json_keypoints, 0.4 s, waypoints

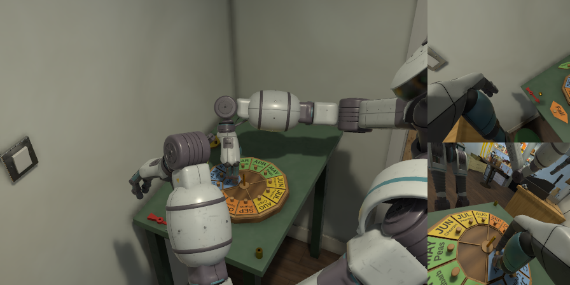R 685 -211 54, -5 0 -100, -40 91 2, 2, tips 22 42 153, 24 74 155, 9 55 79. L 673 188 315, 0 0 -100, -100 0 0, 119, tips 21 14 152, 30 -130 154, 6 -130 154. Base. Camera 45 870 1205, 43 -66 -62, -86 -50 -8
{"right": {"points": [690.5, -211.6, 173.5, 689.5, -221.6, 53.4, 680.5, -201.3, 53.9], "thumb": [21.6, 42.2, 153.1], "index": [24.0, 74.2, 154.9], "middle": [8.9, 55.4, 78.5]}, "left": {"points": [673.3, 188.4, 434.9, 603.8, 188.4, 314.9, 742.8, 188.4, 314.9], "thumb": [21.4, 13.5, 151.9], "index": [29.9, -129.6, 153.6], "middle": [5.8, -130.1, 154.5]}, "base": [0.0, 0.0, 0.000]}

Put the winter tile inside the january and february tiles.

{"right": {"points": [690.2, -211.6, 172.6, 691.1, -225.6, 52.4, 678.6, -197.4, 53.0], "thumb": [21.6, 35.8, 153.1], "index": [23.1, 80.1, 154.6], "middle": [8.9, 53.7, 84.9]}, "left": {"points": [673.6, 188.2, 434.8, 604.1, 188.2, 314.8, 743.1, 188.2, 314.8]}}
